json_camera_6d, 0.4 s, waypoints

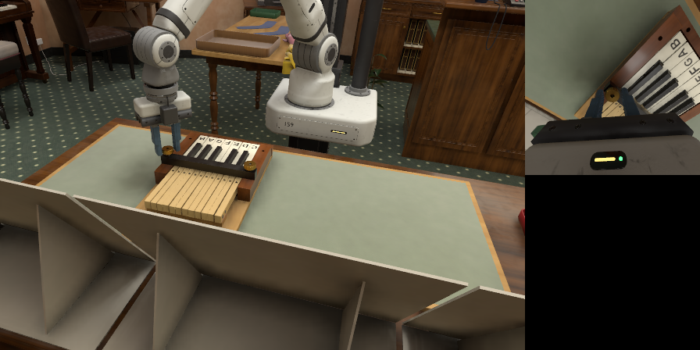R -217 -63 855, -4 83 55, 84 -27 47, 32. Base. Camera 529, 4 -83 -55
{"arm": {"position": [-0.217, -0.063, 0.855], "rotation": [-0.541, -0.485, 0.687, 0.840, -0.268, 0.472], "gripper": 0.032}, "base": [0.000, 0.000, 0.000]}

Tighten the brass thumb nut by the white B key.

{"arm": {"position": [-0.216, -0.063, 0.855], "rotation": [-0.996, -0.081, 0.043, 0.080, -0.549, 0.832], "gripper": 0.032}, "base": [0.000, 0.000, 0.000]}
